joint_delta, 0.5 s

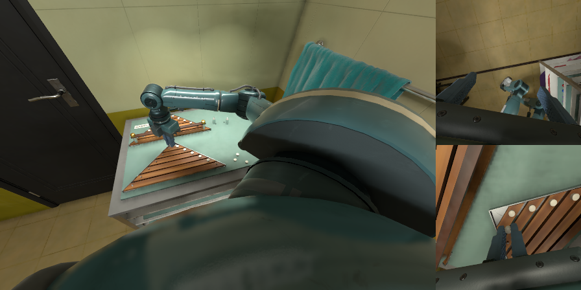R joints 60 46 -62 94 70 -96 -57, 487 -254 61, -1 0 -100, -99 -15 1, 11. L joints 98 97 -78 121 -81 107 -123, 302 435 237, 1 0 -100, 52 -85 0, 110. Torso joints 266. Base. Head -51 48. Camera 79 -61 504, 42 -52 -75, -78 -63 0

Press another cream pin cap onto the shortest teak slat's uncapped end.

R501474493467486512493489 B500500500
